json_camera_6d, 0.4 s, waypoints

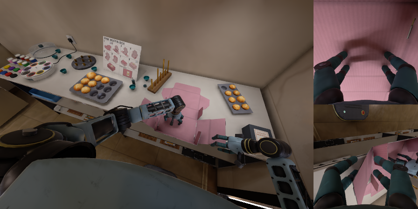R 326 212 562, -39 27 88, -83 -52 -21, 35, tips 19 -26 131, 19 26 131, -19 25 131, -19 -25 131. L 117 107 750, 3 51 86, -94 -29 20, 82, tips 19 49 131, 19 -49 131, -19 -48 131, -19 48 131. Base. Head 18 55. Camera 693, 0 -57 -82
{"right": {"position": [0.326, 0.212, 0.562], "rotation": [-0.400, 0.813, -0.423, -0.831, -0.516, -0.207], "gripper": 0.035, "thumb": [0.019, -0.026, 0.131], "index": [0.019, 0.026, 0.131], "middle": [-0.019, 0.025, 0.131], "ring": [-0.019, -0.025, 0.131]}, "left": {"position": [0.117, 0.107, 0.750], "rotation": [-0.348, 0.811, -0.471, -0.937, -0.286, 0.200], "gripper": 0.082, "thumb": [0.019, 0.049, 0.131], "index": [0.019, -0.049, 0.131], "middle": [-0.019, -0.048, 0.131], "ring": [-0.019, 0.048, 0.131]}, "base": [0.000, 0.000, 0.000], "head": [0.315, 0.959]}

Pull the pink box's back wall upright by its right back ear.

{"right": {"position": [0.377, 0.162, 0.532], "rotation": [-0.406, 0.821, -0.401, -0.839, -0.509, -0.193], "gripper": 0.035, "thumb": [0.018, -0.025, 0.131], "index": [0.019, 0.025, 0.131], "middle": [-0.019, 0.025, 0.131], "ring": [-0.019, -0.025, 0.131]}, "left": {"position": [0.117, 0.110, 0.754], "rotation": [-0.346, 0.814, -0.467, -0.938, -0.283, 0.201], "gripper": 0.066, "thumb": [0.019, 0.045, 0.131], "index": [0.019, -0.047, 0.132], "middle": [-0.019, -0.048, 0.131], "ring": [-0.019, 0.048, 0.131]}, "base": [0.000, 0.000, 0.000], "head": [0.315, 0.959]}
